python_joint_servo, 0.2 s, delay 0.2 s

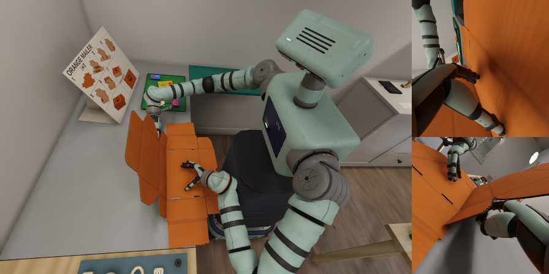R joints 51 40 -32 74 131 -83 -51, 544 -120 782, -1 37 -93, -3 93 37, 0, tips 27 65 80, 24 92 102, 5 34 54. L joints 40 51 -63 134 19 -62 14, 411 63 771, 70 4 -71, -10 99 -4, 81, tips 12 11 103, 17 -89 104, 3 -90 106. Torso joints 175. Base. Camera 454 410 1486, -16 -61 -78, -99 7 14
right.servo_j([0.887, 0.698, -0.554, 1.298, 2.289, -1.444, -0.882])
right.gripper.move(0.000)
right.move_thumb(0.027, 0.065, 0.080)
right.move_index(0.024, 0.092, 0.102)
right.move_middle(0.005, 0.034, 0.054)
left.servo_j([0.696, 0.887, -1.107, 2.340, 0.333, -1.084, 0.250])
left.gripper.move(0.081)
left.move_thumb(0.012, 0.011, 0.103)
left.move_index(0.017, -0.089, 0.104)
left.move_middle(0.003, -0.090, 0.106)
torso.move(0.175)
base.move(0.000, 0.000, 0.000)

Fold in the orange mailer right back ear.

right.servo_j([0.797, 0.759, -0.502, 1.334, 2.293, -1.419, -0.912])
right.move_thumb(0.027, 0.066, 0.079)
right.move_index(0.024, 0.092, 0.103)
right.move_middle(0.005, 0.033, 0.054)
left.servo_j([0.696, 0.885, -1.117, 2.320, 0.332, -1.064, 0.243])
left.gripper.move(0.073)
left.move_thumb(0.029, 0.006, 0.104)
left.move_index(0.028, -0.089, 0.104)
left.move_middle(0.003, -0.090, 0.105)
torso.move(0.174)
